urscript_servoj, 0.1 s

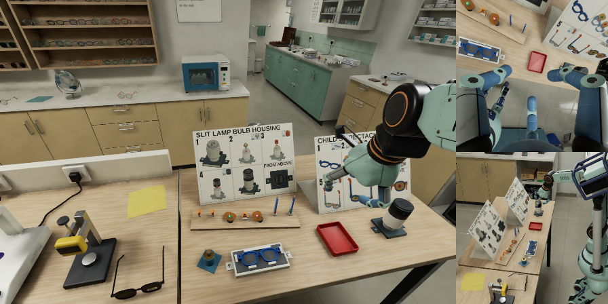R joints 6 -8 108 1 50 81, 447 -43 313, 38 -4 -92, 3 -100 6, 62, tips 0 -46 147, 31 18 138, -31 18 138. Torso joints 289. Base. Camera 60 217 659, 83 6 -56, 8 -100 0
servoj([0.0990, -0.1374, 1.8877, 0.0144, 0.8754, 1.4222])
rq_move(143)
set_thumb([0.000, -0.046, 0.147])
set_index([0.031, 0.018, 0.138])
set_middle([-0.031, 0.018, 0.138])
set_torso([0.289])
set_base([0.000, 0.000, 0.0000])

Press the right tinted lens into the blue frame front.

servoj([0.0221, -0.0528, 1.8760, 0.0007, 0.7926, 1.4992])
rq_move(164)
set_thumb([0.000, -0.034, 0.135])
set_index([0.028, 0.016, 0.133])
set_middle([-0.028, 0.016, 0.133])
